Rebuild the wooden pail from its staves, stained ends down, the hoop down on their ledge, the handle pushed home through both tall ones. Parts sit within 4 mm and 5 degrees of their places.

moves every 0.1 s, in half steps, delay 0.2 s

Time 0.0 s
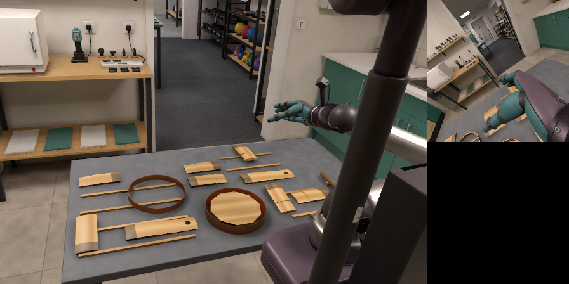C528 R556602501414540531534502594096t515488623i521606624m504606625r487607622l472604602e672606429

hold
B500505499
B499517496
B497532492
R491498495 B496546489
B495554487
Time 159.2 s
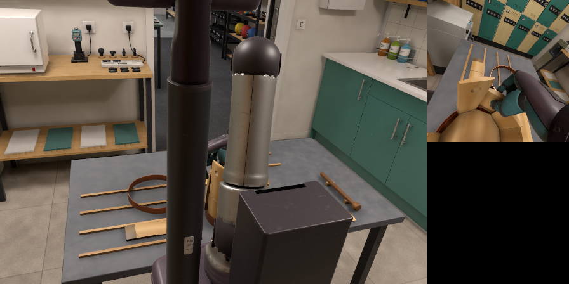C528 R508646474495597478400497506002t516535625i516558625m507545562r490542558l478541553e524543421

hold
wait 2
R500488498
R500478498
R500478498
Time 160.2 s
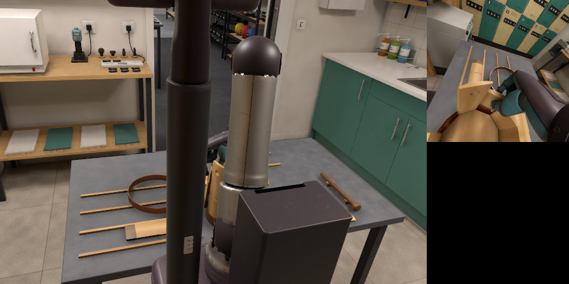C528 R508643474495597477400497506002t515535624i516559625m507545564r490542558l478541553e524542419

R499498498501498496500
R495498497502496492500
R493498496502494490500
R491498496503494488500
R490498498503494488500
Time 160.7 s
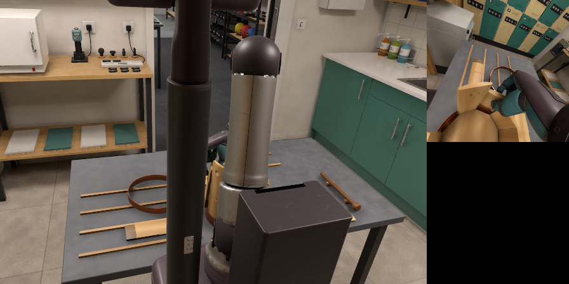C528 R508643474499598478400500504002t515535624i516559625m507545564r490542558l478541553e524542418

R493498496503494488500
R500498498
R507500498
R509500498
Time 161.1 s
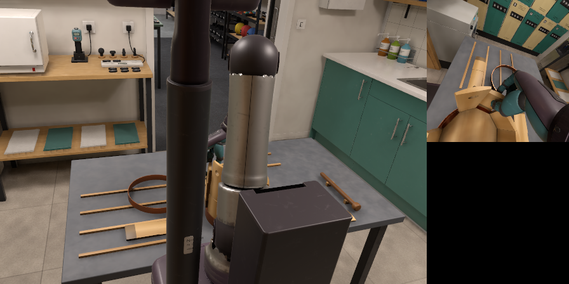C528 R507643473506598479400506501002t515535624i516559625m507545564r490542558l478541553e522541416

R507500498
hold
hold
hold
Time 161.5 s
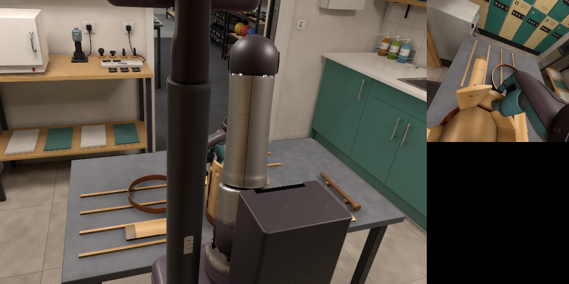C528 R508643473506598479400506501002t515535624i516559625m507545564r490542558l478541553e522541416

R504500499
R506502500
R508506500
R506508500
R502512499
R500512498
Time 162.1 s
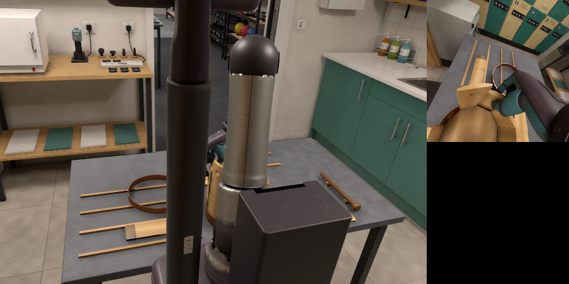C528 R509644474506598479400506501002t515535624i516559625m507545564r490542558l478541553e523541417

R499514498t502507498
R499512498
R500512498
R500512498
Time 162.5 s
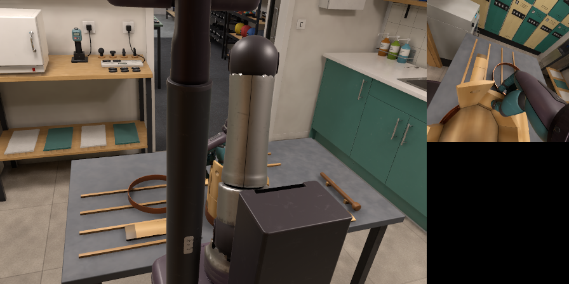C528 R509646474506598479400506501002t515535624i516559625m507545564r490542558l478541553e523542419

R501512496
R501512496
R501512496
R502512499
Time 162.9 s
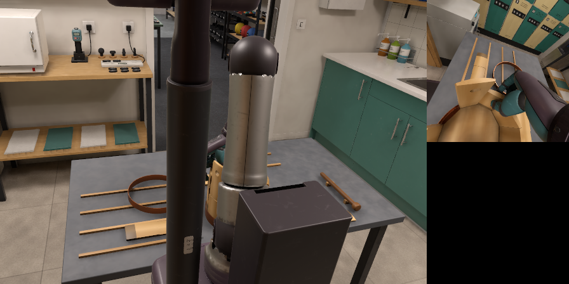C528 R508648474506598479400506501002t515535624i516559625m507545564r490542558l478541553e523542420

R502512499
R501512496
R501510496
hold
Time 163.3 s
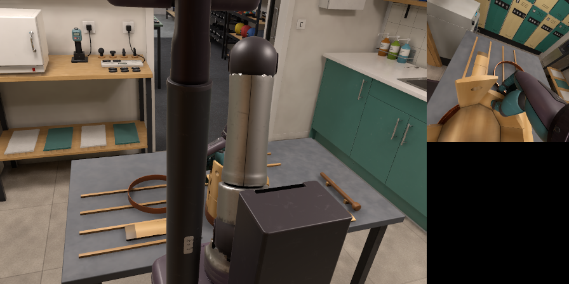C528 R509651474506598479400506501001t515535624i516559625m507545564r490542558l478541553e523543421

hold
R500502498
hold
hold
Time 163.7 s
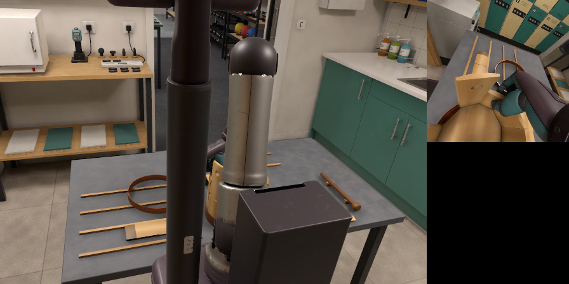C528 R509652473506598480400506501001t515535624i516559625m507545564r490542558l478541553e523543421

Rt501506499i500496499
Rt500502499i500498499
Rt500499500i500501500
Rt500497500i500503500
Rt501495500i500505500
Rt500492500i499508500m500500502r500499503l500499502
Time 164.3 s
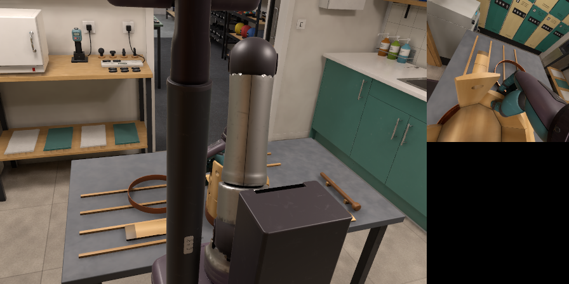C528 R508652473506598479400506501004t515534625i516560626m507545565r490542558l478541553e523543422

Rt500494500i499506500m500501504r501498503l500498503
Rm500499506r501497504l500499502
Rm499500504r500498503l500500502
Rr500500502l501500502
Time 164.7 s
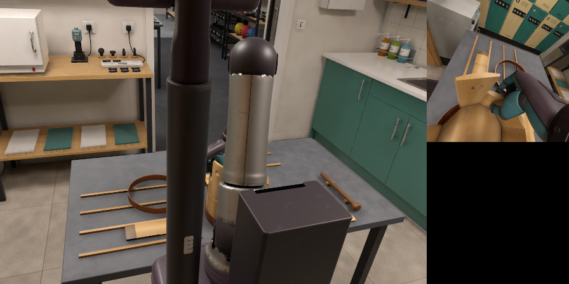C528 R508652473506598479400506501015t515527625i515568625m507545569r490540561l478539556e523543422

Rm500500502r500500502
Ri500499500m500500502l500500502
Rm500500502r500500502l500500502
Rm500500503
Rr500501501
Rm500500503
Rm500500504
R502490499498502500500t500490500i500510500
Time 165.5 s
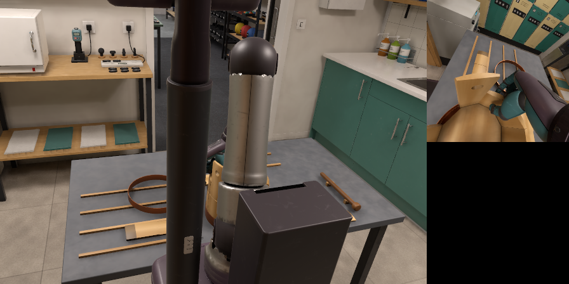C528 R508652474506598480400506501014t515526625i515567626m507544573r491540566l479539559e523543422

R502466500494506499500t500478500i500522500m499500504
R501448504487516495500t500478500i500522500
R500446506479526493500m500500499
R498456508471536491500
R498466510468540488500m500500498
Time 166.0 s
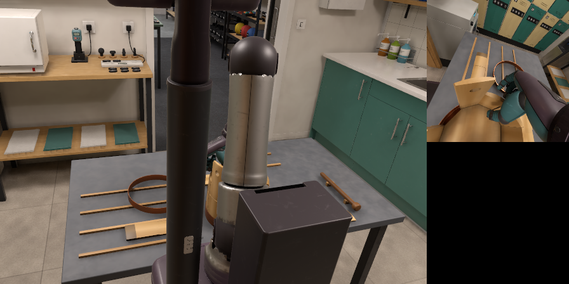C528 R509648474506597477400507504041t515508625i515586626m506543577r491540566l479539559e523542420

R497474512466542487500m500500499
R497478512466542487500
R497482512466542487500
R497484514467542485500
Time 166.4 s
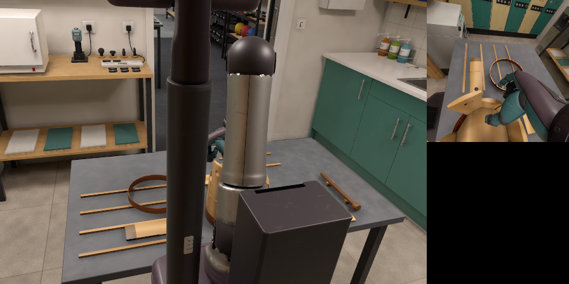C528 R508641475505590457405517525050t515502625i515591626m506543575r491540566l479539559e521543421

R497484514469540486500
R496484515469540484500
R494486515469540484500
R494488517469542484500
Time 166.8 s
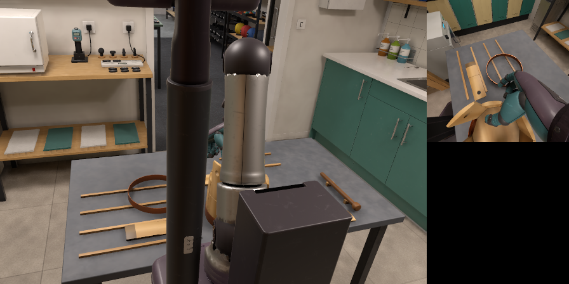C528 R507637477500580440415531542050t515502625i515591626m506544575r491540566l479539559e520544424

R494488517469542484500
R494488517469542484500
R493488519471540482500
R495490519471540482500
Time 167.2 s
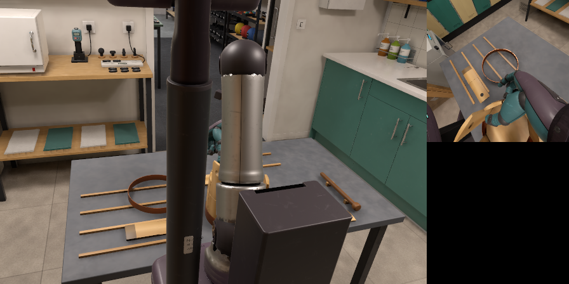C528 R505635479491569428430547554050t515502625i515591626m506544575r491540566l479539559e518546428

R493490519471540482500e480514522
R495492519471542482500
R495492521472542480500
R493494521472542480500
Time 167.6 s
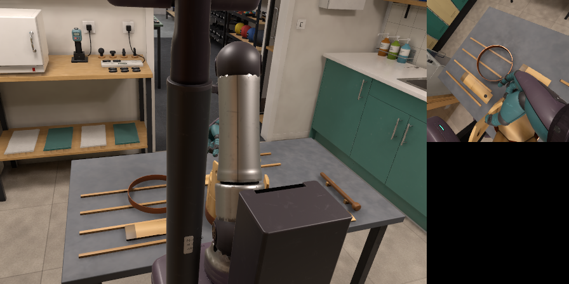C528 R504633483480557421449563559050t515502625i515591626m506544575r491540566l479539559e515548431

R494494523472540478500
R495496521472540478500
R494496523472540478500
R494498523472542478500
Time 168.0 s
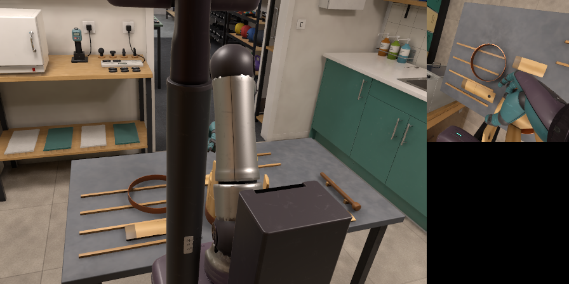C528 R502632486467548419471577557050t515502625i515591626m506544575r491540566l479539559e513550434

R494500523472542478500
R496502524472542478500
R496506524473540477500
R498508524475540477500
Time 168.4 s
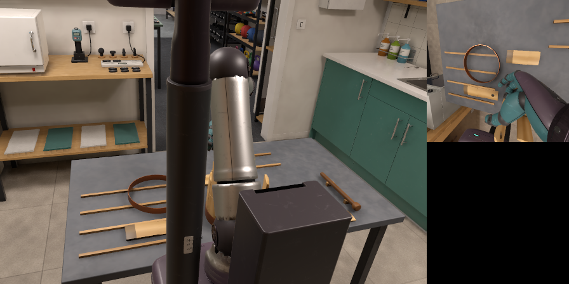C528 R501631491453540421494587548050t515502625i515591626m506544575r491540566l479539559e511553438

R498508524475540477500
R498510524475540477500
R498512524475540475500
R498514522475540475500
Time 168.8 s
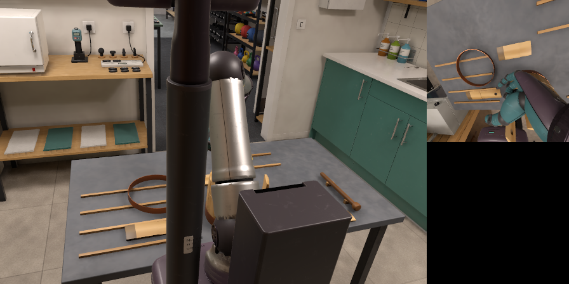C528 R499632495441536428515593534050t515502625i515591626m506544575r491540566l479539559e508556442

R498514522476540473500
R500516523476540473500
R500518523476540473500
R503520521476538473500
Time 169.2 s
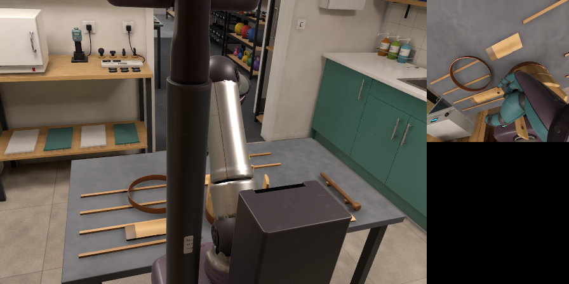C528 R499635500430536438535593514050t515502625i515591626m506544575r491540566l479539559e506560445

R503522521476538471500e477534527
R503524519476538471500
R503524519477538469500
R503524519479538470500
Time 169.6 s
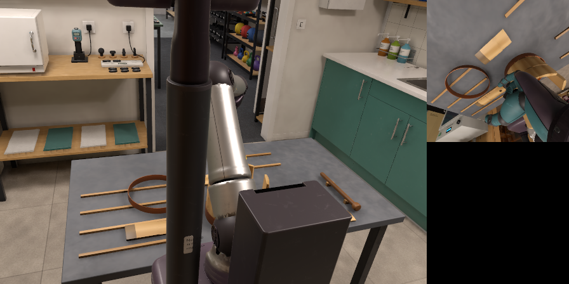C528 R499638504424540449550586493050t515502625i515591626m506544575r491540566l479539559e503565449

R506524518479538470500
R506526518479538470500
R506526516479538468500
R506528516481538468500
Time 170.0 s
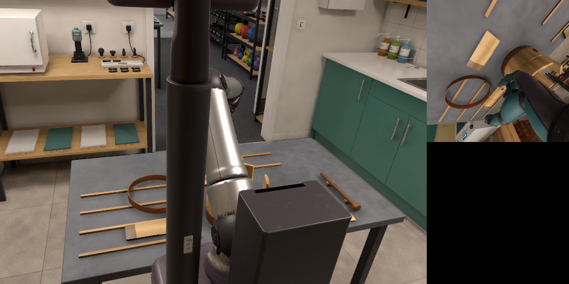C528 R499642508422547459559576473050t515502625i515591626m506544575r491540566l479539559e500569452

R507526514482538466500
R507526512482538466500
R509526513482538466500
R510526511484536467500
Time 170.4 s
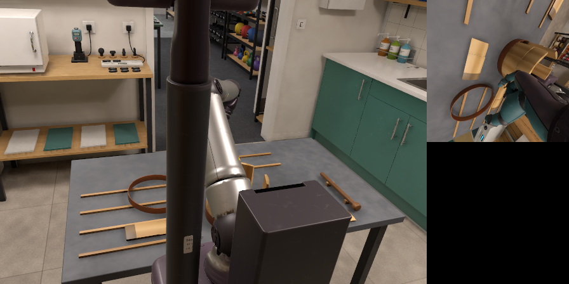C528 R500648511424558471564558449050t515502625i515591626m506544575r491540566l479539559e498575456

R510526511484536465500
R510526509484536465500e499528518
R510526509485536463500e502528517
R513528507485538463500
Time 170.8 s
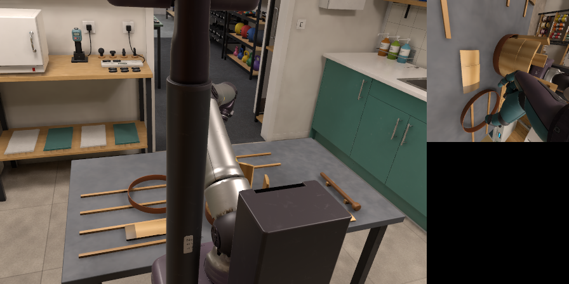C528 R501653514432570480561540431050t515502625i515591626m506544575r491540566l479539559e496580459

R513528507485536463500
R513528505487536464500
R511528505487536462500
R511530505488536460500e498534516
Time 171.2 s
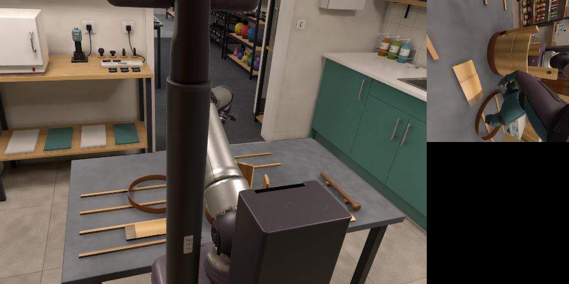C528 R504658516445582486551521417050t515502625i515591626m506544575r491540566l479539559e496586462

R510534502489532462500e502532517
R510542501491526471500e504532516
R506540500495518480500
R504528499
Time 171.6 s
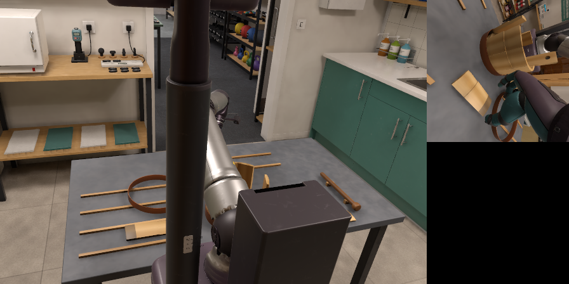C528 R506664517462592490537505407050t515502625i515591626m506544575r491540566l479539559e495591464

hold
hold
hold
hold
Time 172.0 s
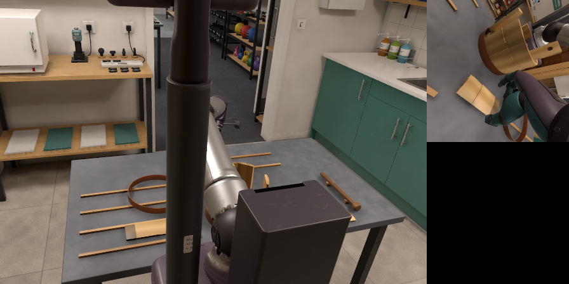C528 R507668517467594490531501405050t515502625i515591626m506544575r491540566l479539559e495593465

R500522498500502500500
R500544500
R502558500
R502552500t500504500i500496500
R502536499
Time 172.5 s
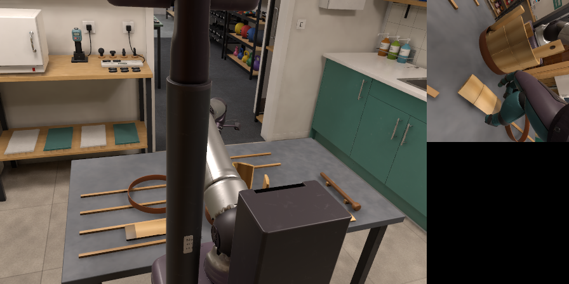C528 R507673517467594490531501405050t515502625i515591626m506544575r491540566l479539559e495596466

R500520498i500496500
R500510498t500503500i500496500
Rt500503500i500496500
Rt500503500i500496500
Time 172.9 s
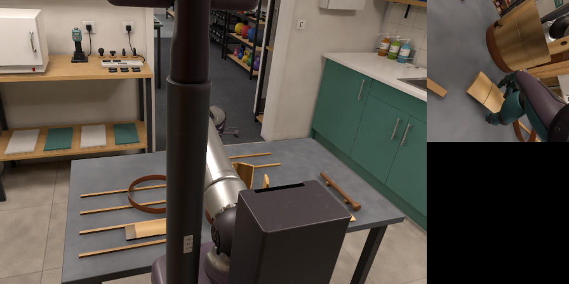C528 R507679517467594490531501405044t515506625i515587626m506544575r491540566l479539559e495598467

Rt500503500i500496500
Rt500503500i500495500
Rt500503500
Rt500503500i501495500
Rt500503500i501495500
Rt500498500
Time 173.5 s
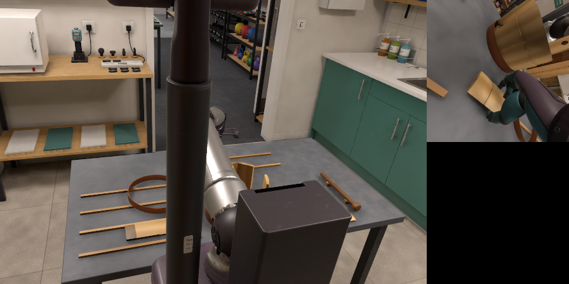C528 R507679517467594490531501405038t515510625i514583625m506544575r491540566l479539559e495599467

Rt500502500m500500499
Rt500508500i501491500m500500497r499501498l500500498
Rt501513499i502488499r500500497
Rm500500497r500500497l501500497
Rt501512499i502487499m500500497r500500497
Ri501486499m500500497r500500497l501501498
Rm500500497r500500497l500501498
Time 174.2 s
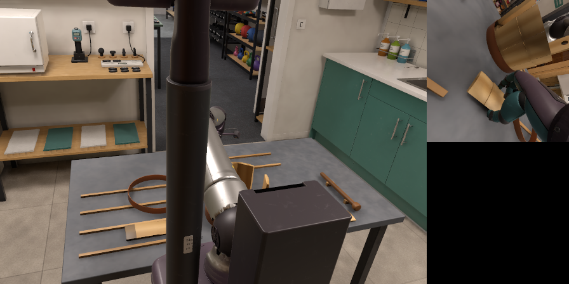C528 R507679517467594490531501405035t515513625i515582625m506544571r490540563l479539557e495599467

Rm500500497r500500497l500500498
Rm500500497l500500498
R500496498m500500497r500501498l500501498
R504470499501498504500
R510444502503496511500m500501497r500501498l500501498
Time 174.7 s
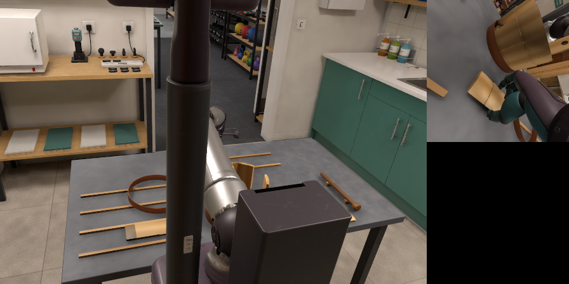C528 R507679517467594490531501405035t515513625i514582625m506544566r490540559l479540553e495599467

R521430505508494525500
R529436507513492536500
R535448509518488544500t501513499r499502499
R537456509520486544500
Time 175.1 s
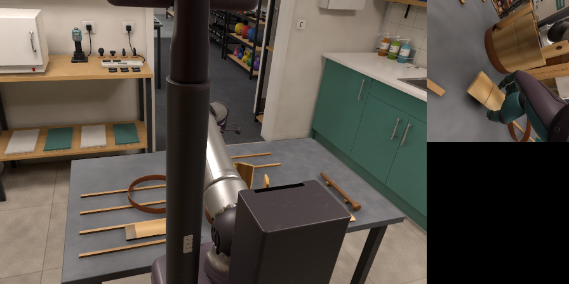C528 R508672518462592491532504405035t515512625i514581625m506545563r491541557l478541551e497594466

R537462509522486545500
R539462510524486543500
R539464508526486544500
R539462508529486540500
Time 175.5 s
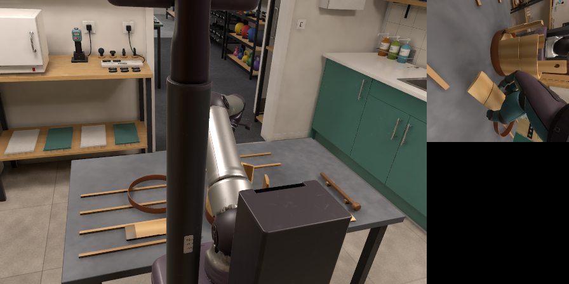C528 R513663520439579497535524410035t516512625i514581625m506545563r490543556l478542551e508586465

R538464506531486541500
R538462506534486538500
R540462504536486536500
R540460504539488535500
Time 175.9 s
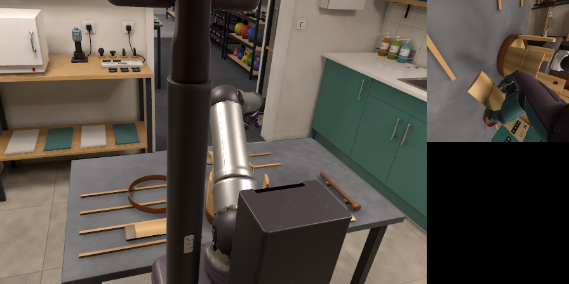C528 R519657522422562503534547418035t516512625i514581625m506545563r490543556l478542551e517581464

R541458502539488533500
R541458500540488531500
R542456498540486529500t500513498e539476483
R544456499543486527500
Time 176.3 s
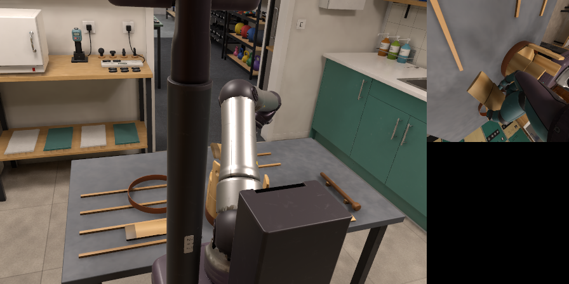C528 R525650523411544508528569433035t516512625i514581625m506545563r490543556l478542551e525575461

R544454497545486524500
R543454494546488522500
R543452493546488520500
R544452491547490518500
